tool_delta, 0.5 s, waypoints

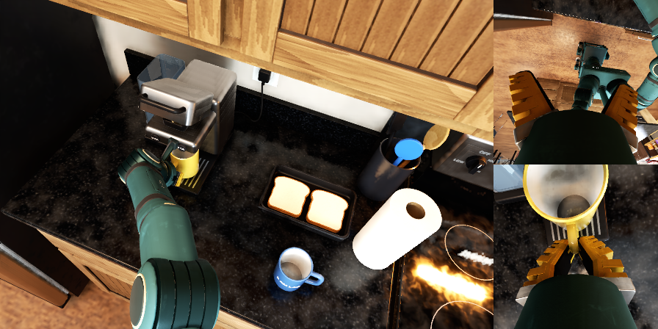R -138 741 478, 19 85 49, 93 0 -36, 4. L -367 268 207, 0 100 0, 93 0 -36, 87. Camera 820, 7 81 58, 100 -9 0

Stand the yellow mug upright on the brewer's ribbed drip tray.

R497500504500500500496 L500500500500500500501
